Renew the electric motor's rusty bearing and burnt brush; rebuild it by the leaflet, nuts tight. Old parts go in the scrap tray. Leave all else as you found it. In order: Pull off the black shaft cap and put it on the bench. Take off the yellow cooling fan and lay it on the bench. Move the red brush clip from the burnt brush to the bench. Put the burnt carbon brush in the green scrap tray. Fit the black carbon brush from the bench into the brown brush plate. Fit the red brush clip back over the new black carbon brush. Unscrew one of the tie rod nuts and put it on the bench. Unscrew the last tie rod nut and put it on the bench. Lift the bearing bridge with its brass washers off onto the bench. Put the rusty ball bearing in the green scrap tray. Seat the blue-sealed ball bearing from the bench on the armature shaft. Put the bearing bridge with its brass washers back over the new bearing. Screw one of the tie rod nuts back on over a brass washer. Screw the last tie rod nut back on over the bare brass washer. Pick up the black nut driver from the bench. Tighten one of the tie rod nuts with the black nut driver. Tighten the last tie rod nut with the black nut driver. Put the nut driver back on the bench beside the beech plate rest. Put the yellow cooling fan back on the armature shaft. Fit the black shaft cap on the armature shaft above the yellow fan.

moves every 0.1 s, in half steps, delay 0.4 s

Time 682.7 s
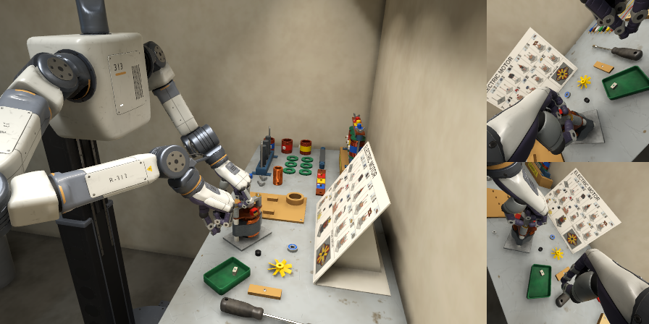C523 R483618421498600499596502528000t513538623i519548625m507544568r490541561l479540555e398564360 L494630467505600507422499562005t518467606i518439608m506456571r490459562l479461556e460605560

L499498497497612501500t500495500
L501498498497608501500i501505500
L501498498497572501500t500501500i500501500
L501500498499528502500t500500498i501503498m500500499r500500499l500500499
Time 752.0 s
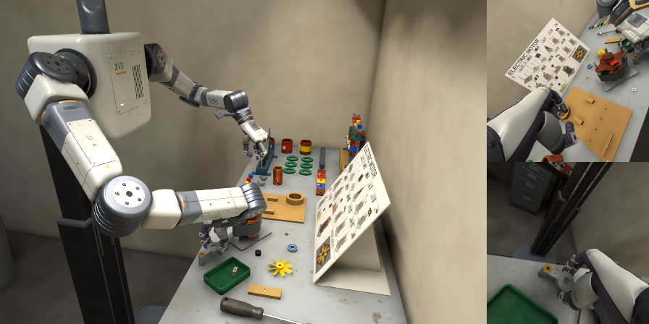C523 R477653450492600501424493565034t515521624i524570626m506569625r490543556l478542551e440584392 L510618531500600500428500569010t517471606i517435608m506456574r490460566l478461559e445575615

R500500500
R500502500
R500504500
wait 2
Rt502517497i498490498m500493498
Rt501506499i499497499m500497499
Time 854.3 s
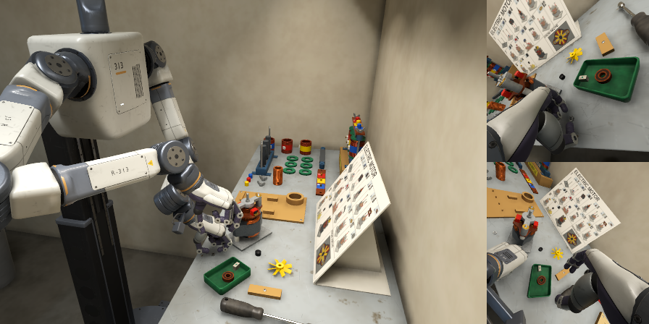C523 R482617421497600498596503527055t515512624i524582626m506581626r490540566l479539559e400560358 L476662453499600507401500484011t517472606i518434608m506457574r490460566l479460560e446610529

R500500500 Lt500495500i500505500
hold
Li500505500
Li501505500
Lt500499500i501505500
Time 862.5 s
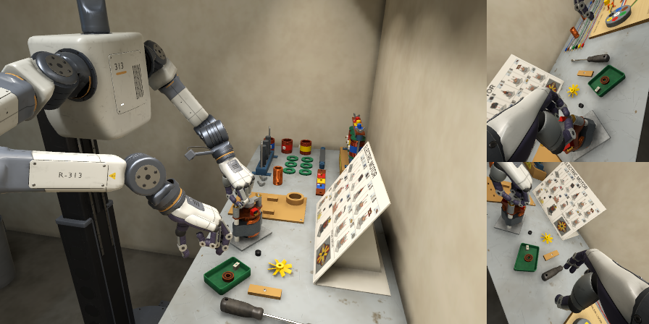C523 R477614396497600498596503527055t515512624i524582626m506581626r490540566l479539559e384543354 L495628466507600504452500588000t518465606i519444608m507455562r490457556l478458551e472595567

L498502499497568501500
hold
L499502502500506500500
hold
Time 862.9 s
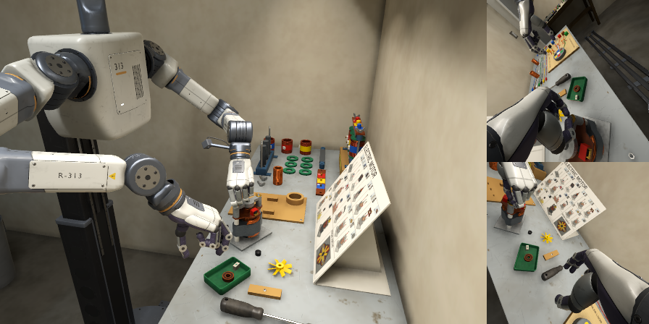C523 R477614396497600498596503527055t515512624i524582626m506581626r490540566l479539559e384543354 L494628466507600499527499596000t518464606i519444608m507455562r490457556l478458551e484583567

hold
hold
L501502503
hold
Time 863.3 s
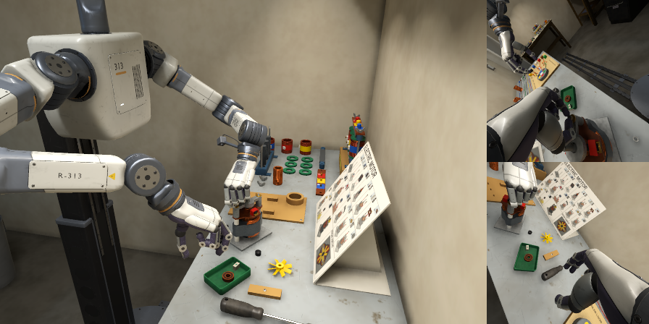C523 R477614396497600498596503527055t515512624i524582626m506581626r490540566l479539559e384543354 L494628465506600497547500588000t518464606i519444608m507455562r490457556l478458551e485582565

hold
L503502503
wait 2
L501502503
L500502500t500495498i501506497
Lt500498499i500502499
L497504501500492500500t500501500i500499500
L499504502500458500500t500504500i500497500
L501504503500420500500i499496500
L501500503500400500500e454542525
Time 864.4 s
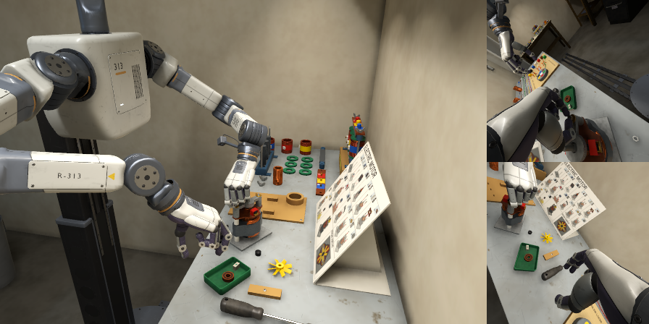C523 R477614396497600498596503527055t515512624i524582626m506581626r490540566l479539559e384543354 L494628465506600497547500588000t518465606i519444608m507455562r490457556l478458551e485582565

L499498502500392500500t500499500i499497500m500500501r500500501l500501501
L500498500499388497500t500499500i500498500m500501503r500501502l500501502
L501498498499388497500m500501505r500502503l500502503
L501498498501388498500m500501507r500503504l500500503
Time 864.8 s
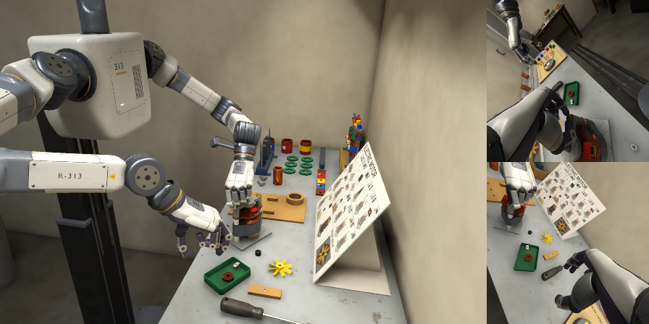C523 R477614396497600498596503527055t515512624i524582626m506581626r490540566l479539559e384543354 L494629466507600500512499599005t517468606i518441608m507455562r490457556l478458551e480586570

L500498500501388498500t500496500i500505500m500501509r500502508l501502507
L499500502501388498500t500495500
L499500502501392498500i501506499e450536400
L498498499503426499500t501502500i501506500
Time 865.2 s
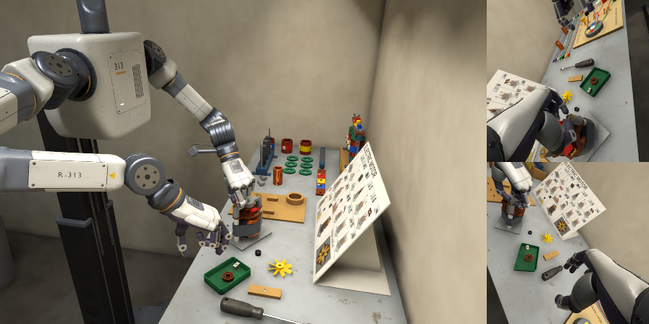C523 R477614396497600498596503527055t515512624i524582626m506581626r490540566l479539559e384543354 L494629466505600504439500580005t517467606i518439608m507456566r490459558l478459553e467600563

L501500498503472499500t501500499i500502499
L503502499502534501500t501498498i501503497m500500498r500499498l500500498
L500504500502582501500m500500497r500500497
L501502503502606501500t501495498i501504498m500500497l501500497
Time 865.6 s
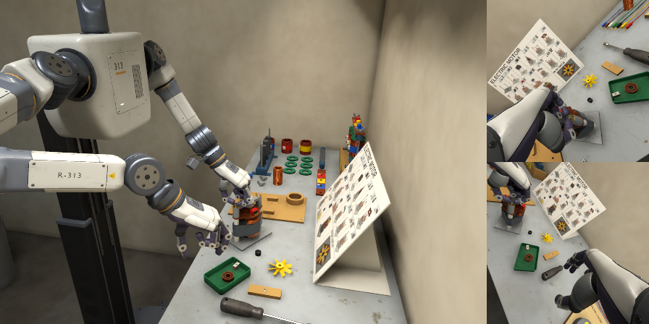C523 R476614396497600498596503527055t515512624i524582626m506581626r490540566l479539559e384543354 L494629467501600506401501517000t517464607i518443608m507457574r490460566l479461560e457607546

L502500501500610500500t500494498i500505499m500500497r500500497e561448594
L501500498500612500500i501506498m500500497r500500497l501499498
L501502498500614500500t500494497i501507497m500500497r500500497l500500498
L500502500499612502500t500493496i501507496m500500497r500500497l500500498
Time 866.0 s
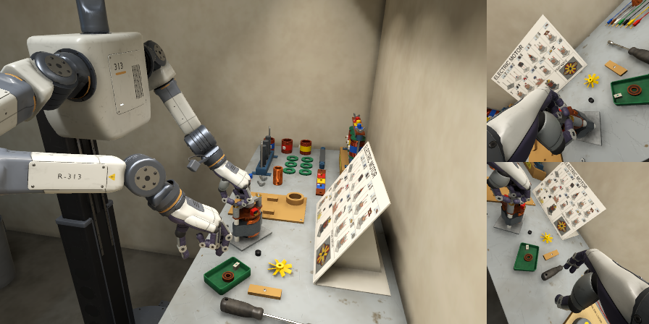C523 R477614396497600498596503527055t515512624i524582626m506581626r490540566l479539559e384543354 L494629466503600506411500545000t518465606i519444607m507457572r490460564l479461558e463604556

L500502500499612502500m500500497l500500498
L502502501499610502500
L503502499499606502500t501494497i501506498m500500498r500499498l500500498
L503500499497574501500t501497499i501503499m499500500r500500499l501500500
